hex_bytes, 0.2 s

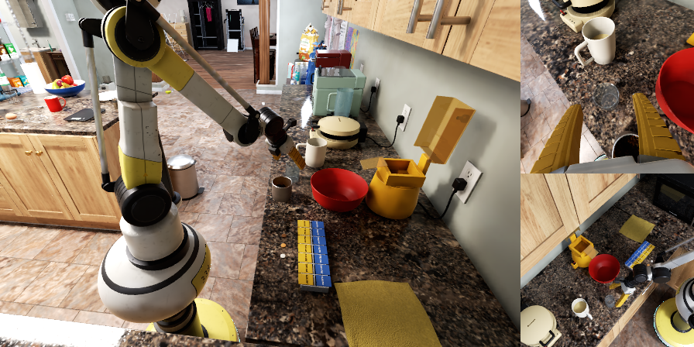R 113 524 871, 34 83 44, 78 1 -62, 92. Camera 627, -1 55 83, 100 1 0

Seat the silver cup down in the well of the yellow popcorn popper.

6A581264871A81F93E0BB
